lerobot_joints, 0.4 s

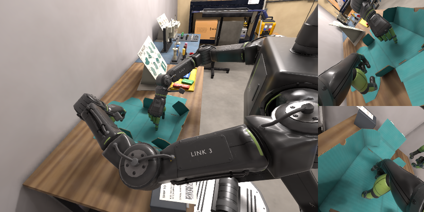R joints 71 30 -91 90 -84 48 141, 449 -14 17, 0 0 -100, 0 100 0, 50, tips 14 2 125, 15 90 126, 6 44 74, -10 40 66, -21 39 60. L joints 71 28 -64 59 98 -75 -69, 590 136 96, 9 1 -100, 0 100 1, 16, tips 17 -25 106, 17 -69 107, 6 -44 75, -10 -40 66, -21 -39 59. Torso joints 387. Base. Camera 204 490 592, 34 -70 -63, -92 -40 -5
{"right_j1.pos": 71.0, "right_j2.pos": 30.4, "right_j3.pos": -91.2, "right_j4.pos": 90.1, "right_j5.pos": -84.2, "right_j6.pos": 47.9, "right_j7.pos": 141.2, "right_grip.pos": 53, "right_thumb_x.pos": 14.4, "right_thumb_y.pos": 1.7, "right_thumb_z.pos": 125.0, "right_index_x.pos": 15.0, "right_index_y.pos": 90.4, "right_index_z.pos": 126.1, "right_middle_x.pos": 6.3, "right_middle_y.pos": 43.8, "right_middle_z.pos": 74.4, "right_ring_x.pos": -9.9, "right_ring_y.pos": 40.4, "right_ring_z.pos": 66.1, "right_little_x.pos": -21.2, "right_little_y.pos": 38.8, "right_little_z.pos": 59.8, "left_j1.pos": 70.8, "left_j2.pos": 27.7, "left_j3.pos": -64.4, "left_j4.pos": 58.7, "left_j5.pos": 98.4, "left_j6.pos": -74.7, "left_j7.pos": -68.9, "left_grip.pos": 17, "left_thumb_x.pos": 16.8, "left_thumb_y.pos": -25.3, "left_thumb_z.pos": 106.0, "left_index_x.pos": 17.3, "left_index_y.pos": -69.2, "left_index_z.pos": 107.4, "left_middle_x.pos": 6.1, "left_middle_y.pos": -43.7, "left_middle_z.pos": 74.6, "left_ring_x.pos": -9.8, "left_ring_y.pos": -40.2, "left_ring_z.pos": 65.8, "left_little_x.pos": -21.4, "left_little_y.pos": -39.2, "left_little_z.pos": 59.1, "t1.pos": 386.7, "forward.pos": 0.0, "left.pos": 0.0, "turn_left.pos": 0.0}

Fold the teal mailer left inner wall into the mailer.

{"right_j1.pos": 71.1, "right_j2.pos": 29.8, "right_j3.pos": -92.5, "right_j4.pos": 89.2, "right_j5.pos": -85.5, "right_j6.pos": 49.1, "right_j7.pos": 141.9, "right_grip.pos": 36, "right_thumb_x.pos": 15.4, "right_thumb_y.pos": 1.7, "right_thumb_z.pos": 124.0, "right_index_x.pos": 17.0, "right_index_y.pos": 72.4, "right_index_z.pos": 126.1, "right_middle_x.pos": 6.3, "right_middle_y.pos": 43.8, "right_middle_z.pos": 74.6, "right_ring_x.pos": -10.0, "right_ring_y.pos": 40.4, "right_ring_z.pos": 65.3, "right_little_x.pos": -20.9, "right_little_y.pos": 38.7, "right_little_z.pos": 59.8, "left_j1.pos": 66.3, "left_j2.pos": 25.6, "left_j3.pos": -64.3, "left_j4.pos": 55.4, "left_j5.pos": 96.8, "left_j6.pos": -71.0, "left_j7.pos": -72.6, "left_grip.pos": 14, "left_thumb_x.pos": 16.8, "left_thumb_y.pos": -28.6, "left_thumb_z.pos": 104.9, "left_index_x.pos": 17.3, "left_index_y.pos": -65.8, "left_index_z.pos": 106.3, "left_middle_x.pos": 6.0, "left_middle_y.pos": -43.7, "left_middle_z.pos": 73.6, "left_ring_x.pos": -9.8, "left_ring_y.pos": -40.2, "left_ring_z.pos": 64.6, "left_little_x.pos": -21.2, "left_little_y.pos": -39.2, "left_little_z.pos": 59.0, "t1.pos": 386.3, "forward.pos": 0.0, "left.pos": 0.0, "turn_left.pos": 0.0}
